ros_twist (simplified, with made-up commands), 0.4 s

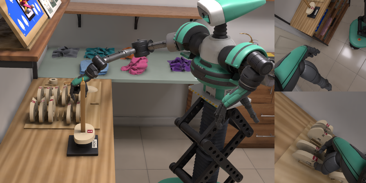R 624 -330 127, 1 1 -100, 92 -39 1, 18, tips 15 23 124, 15 70 126, 7 44 74, -10 40 66, -21 39 59. L 338 494 362, -23 27 -93, -60 72 36, 96, tips 15 12 123, 21 -106 124, 4 -106 125, -13 -107 122, -28 -104 102. Base. Camera 1141 1220 910, -44 -80 -41, -88 46 6

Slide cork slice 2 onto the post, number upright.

right_twist: {linear: {x: -0.002, y: 0.001, z: -0.050}, angular: {x: 0.00, y: 0.00, z: 0.00}}
right_gripper: {position: 0.019}
right_thumb: {thumb_x: 0.000, thumb_y: 0.000, thumb_z: 0.000}
right_index: {index_x: 0.000, index_y: 0.000, index_z: 0.000}
right_middle: {middle_x: 0.000, middle_y: 0.000, middle_z: 0.000}
right_ring: {ring_x: 0.000, ring_y: 0.000, ring_z: 0.000}
right_little: {little_x: 0.000, little_y: 0.000, little_z: 0.000}
left_twist: {linear: {x: 0.000, y: 0.000, z: 0.000}, angular: {x: 0.00, y: 0.00, z: 0.00}}
left_gripper: {position: 0.096}
left_thumb: {thumb_x: 0.000, thumb_y: 0.000, thumb_z: 0.000}
left_index: {index_x: 0.000, index_y: 0.000, index_z: 0.000}
left_middle: {middle_x: 0.000, middle_y: 0.000, middle_z: 0.000}
left_ring: {ring_x: 0.000, ring_y: 0.000, ring_z: 0.000}
left_little: {little_x: 0.000, little_y: 0.000, little_z: 0.000}
cmd_vel: {linear: {x: 0.000, y: 0.000}, angular: {z: 0.000}}
